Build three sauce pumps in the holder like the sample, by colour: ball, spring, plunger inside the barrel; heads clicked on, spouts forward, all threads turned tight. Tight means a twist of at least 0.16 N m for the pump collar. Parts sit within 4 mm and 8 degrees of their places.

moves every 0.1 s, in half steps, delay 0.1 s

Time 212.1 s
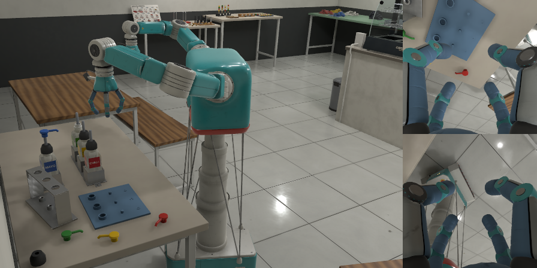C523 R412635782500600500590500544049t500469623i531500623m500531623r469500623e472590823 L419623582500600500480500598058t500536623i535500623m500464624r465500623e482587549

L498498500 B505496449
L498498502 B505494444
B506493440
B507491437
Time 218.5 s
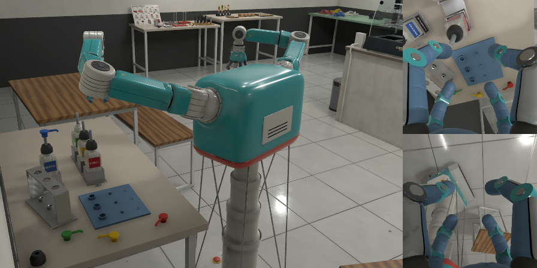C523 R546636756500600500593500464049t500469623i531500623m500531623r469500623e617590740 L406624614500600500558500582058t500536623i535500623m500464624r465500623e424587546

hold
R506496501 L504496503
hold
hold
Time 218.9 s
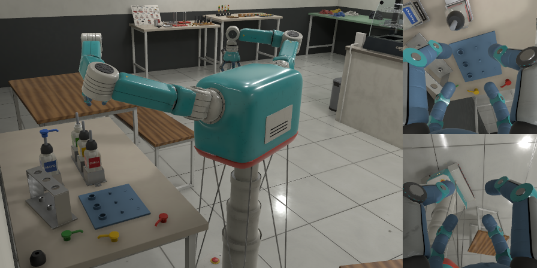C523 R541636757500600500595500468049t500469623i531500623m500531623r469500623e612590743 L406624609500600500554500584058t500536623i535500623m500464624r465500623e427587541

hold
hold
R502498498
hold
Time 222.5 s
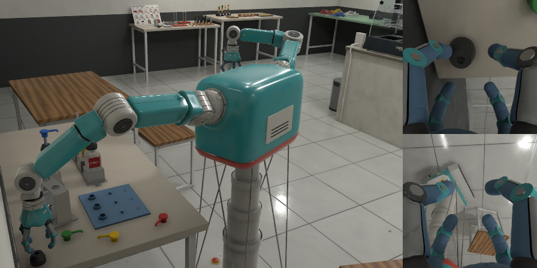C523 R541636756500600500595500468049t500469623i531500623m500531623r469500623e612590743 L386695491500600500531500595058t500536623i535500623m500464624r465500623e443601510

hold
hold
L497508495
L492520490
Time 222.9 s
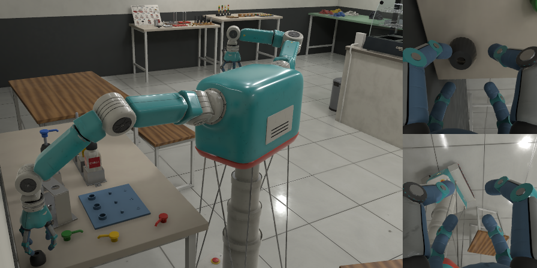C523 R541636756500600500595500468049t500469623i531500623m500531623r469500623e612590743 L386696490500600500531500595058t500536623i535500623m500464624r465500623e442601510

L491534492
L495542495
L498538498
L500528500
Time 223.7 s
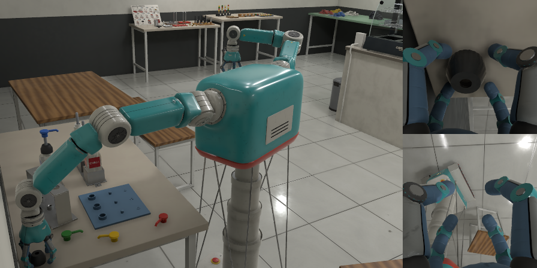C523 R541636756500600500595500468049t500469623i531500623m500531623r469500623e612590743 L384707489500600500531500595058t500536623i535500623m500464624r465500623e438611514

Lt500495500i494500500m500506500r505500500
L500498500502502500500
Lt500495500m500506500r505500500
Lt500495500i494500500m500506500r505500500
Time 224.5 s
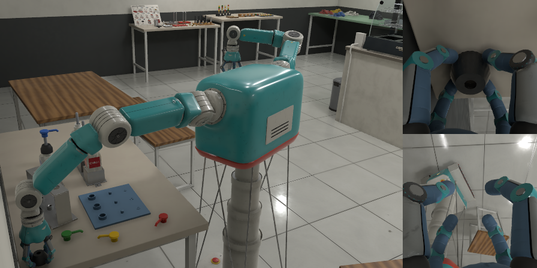C523 R541636756500600500595500468049t500469623i531500623m500531623r469500623e612590743 L384707489500600501532499595041t500527623i527500624m500473624r472500623e438612514

L500496498t500492497i487500495m500513494r512500495
L500484500t500487494i480500490m500520490r519500491
L502470500t500486494i479500490m500521490r520500491
L508460510m500520491
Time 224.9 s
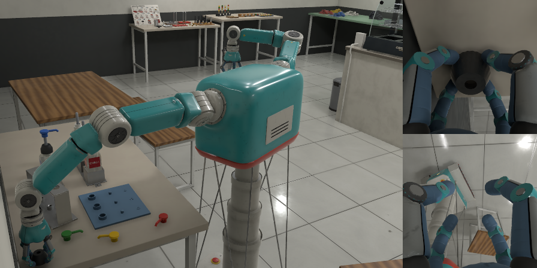C523 R541636756500600500595500468049t500469623i531500623m500531623r469500623e612590743 L384706489500600501532499595038t500526623i525500623m500475623r474500623e438611513

L514454523500496500500i480500491r519500492
L525454548500492500500
L537454570500488500500
L543454584500486500500
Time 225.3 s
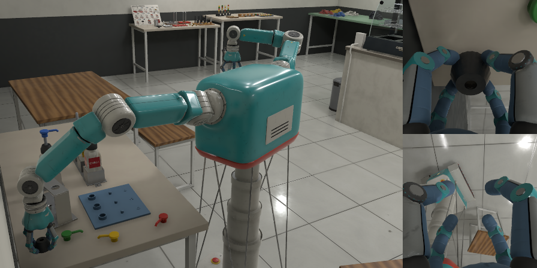C523 R541636756500600500595500468049t500469623i531500623m500531623r469500623e612590743 L387697494500600500529500596038t500526623i525500623m500475623r474500623e443600510

L546452589500486500500
L547452591500486500500
L548452589500484500500
L545452592500484500500
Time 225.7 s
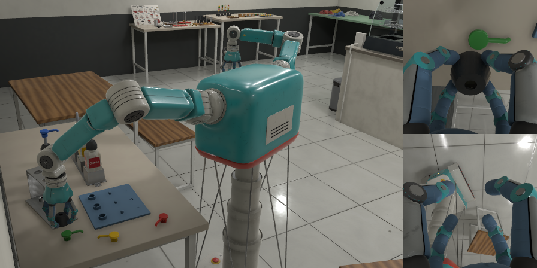C523 R541636756500600500595500468049t500469623i531500623m500531623r469500623e612590743 L397687513500600500519500598038t500526623i525500623m500475623r474500623e454589504

L543454592500484500500
L542458596502484498500
L540460596502484498500
L540462600500484500500
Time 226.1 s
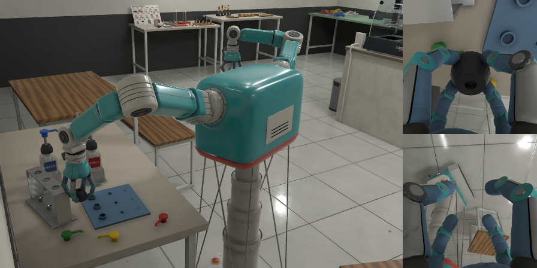C523 R541636756500600500595500468049t500469623i531500623m500531623r469500623e612590743 L407678533499600500508500600038t500526623i525500623m500475623r474500623e460585502

L538464599500484500500
L535466601502484498500
L535466601502484498500
L535466601500484500500
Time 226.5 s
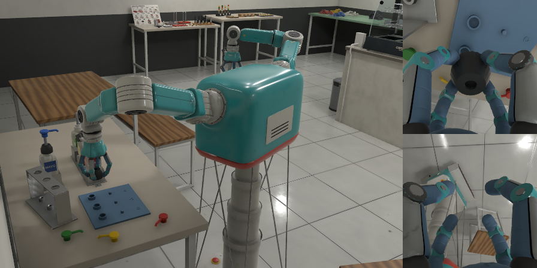C523 R541636756500600500595500468049t500469623i531500623m500531623r469500623e612590743 L415670555500600500497500600038t500526623i525500623m500475623r474500623e457585504

L535464603500484500500
L533464602500484500500
L529466603502484500500e436516555
L527468603502484500500e434514568
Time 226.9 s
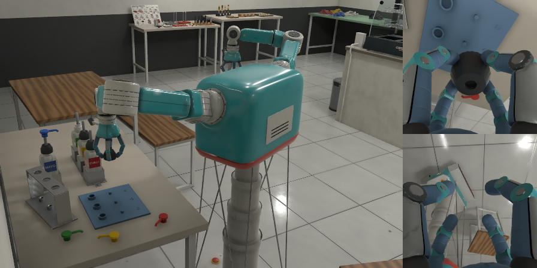C523 R541636756500600500595500468049t500469623i531500623m500531623r469500623e612590743 L423662577500600500485500599038t500526623i525500623m500475623r474500623e446590511

L524464605500484500500e434510579
L525468603500484498500e438510588
L524466605500484500500e443510595
L524466605500484500500e451506603
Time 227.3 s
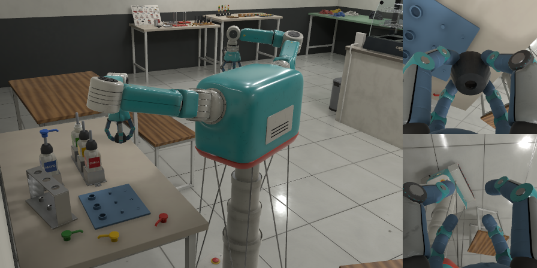C523 R541636756500600500595500468049t500469623i531500623m500531623r469500623e612590743 L428656599500600500474500597038t500526623i525500623m500475623r474500623e432592528

L524466605502484500500
L520466604502484500500
R502496498 L518466605502484500500
L514466607500484500500
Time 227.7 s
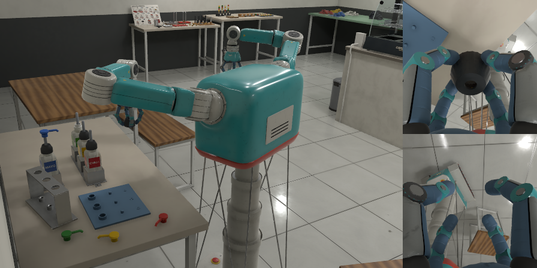C523 R541636756500600500595500468049t500469623i531500623m500531623r469500623e612590743 L434649622500600500463500593038t500526623i525500623m500475623r474500623e423593550

L514464607500484500500
L514466605502484500500
L512466604502486500500
L511468598500486502500
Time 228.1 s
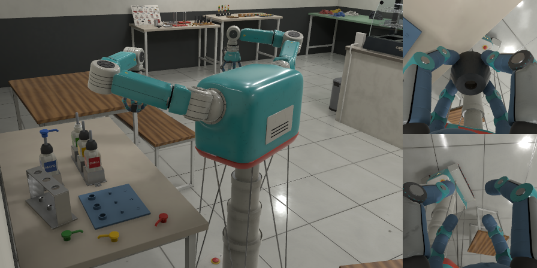C523 R541636757500600500595500468049t500469623i531500623m500531623r469500623e612590743 L437642645500600500452500588038t500526623i525500623m500475623r474500623e423591574

L511470588500488502500
L508478561502492500500
L505486538502494500500
L503492515
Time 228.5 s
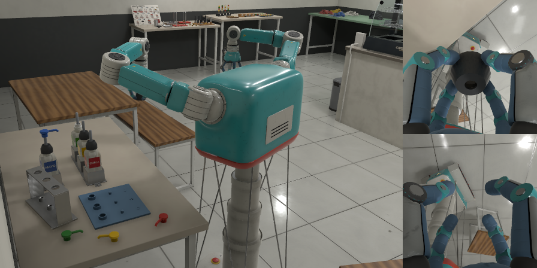C523 R541636757500600500595500468049t500469623i531500623m500531623r469500623e612590743 L439636664500600499444501583038t500526623i525500623m500475623r474500623e428589593

L501494504
hold
hold
B500500499
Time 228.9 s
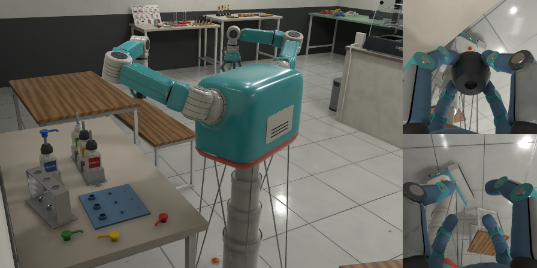C523 R541636756500600500595500468049t500469623i531500623m500531623r469500623e612590743 L439635666500600500443500582038t500526623i525500623m500475623r474500623e429589595

B499500492
B496500477
B493500459
R509496498 L509496498 B491499446
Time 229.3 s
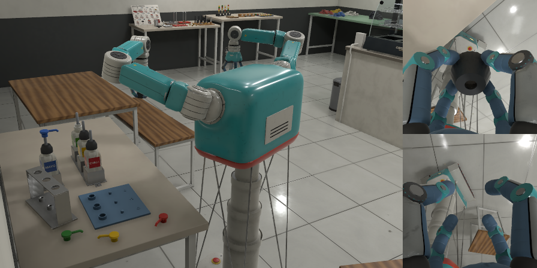C523 R545636756500600499594500466049t500469623i531500623m500531623r469500623e616590740 L440636669500600500445500584038t500526623i525500623m500475623r474500623e428589597

B490497438
L499500504 B490496431
R500498500 B490494425
B490492429
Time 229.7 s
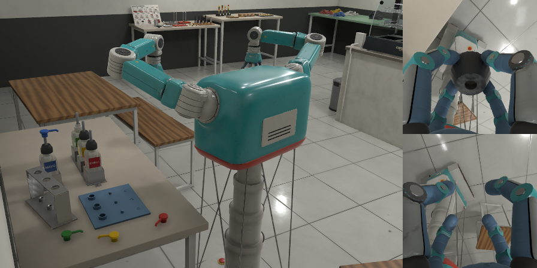C523 R571636751500600500587500451049t500469623i531500623m500531623r469500623e638590724 L454636682500600500460500592038t500526623i525500623m500475623r474500623e430589613

B491490437
L498498500 B493488446
B495486462
L498498500 B498485481
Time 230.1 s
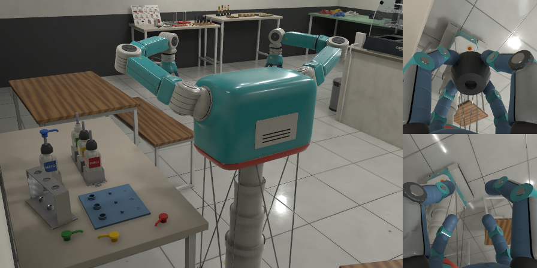C523 R595636742500600500578500438049t500469623i531500623m500531623r469500623e656590704 L468635693500600500475500597038t500526623i525500623m500475623r474500623e433589630

R496498499 B507484492
R498496500 L499498496 B521483498
R499500506 B535483511
B547485516
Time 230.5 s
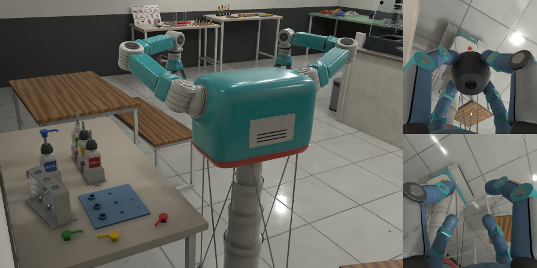C523 R603635741499600500573501432049t500469623i531500623m500531623r469500623e661590700 L473635702499600500483500599038t500526623i525500623m500475623r474500623e433589642

B555486515
B558487514
Lt500486494i480501491m500519492r519501493 B558487514
B553488515
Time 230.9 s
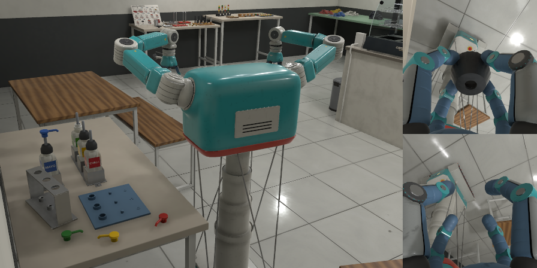C523 R595636762500600500572500430049t500469623i531500623m500531623r469500623e653590719 L464636725500600500485500599038t500526623i525500623m500475623r474500623e423589665

B544488517
B533488519
B519488521
R503496494 B507488524
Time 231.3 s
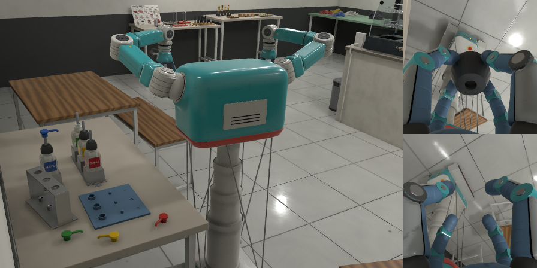C523 R590636778500600499570500429049t500469623i531500623m500531623r469500623e647590733 L458636744500600500486500599038t500526623i525500623m500475623r474500623e416589684

B503489522
Li480501491r519501492 B504490518
B506491526
L500498500 B507491536
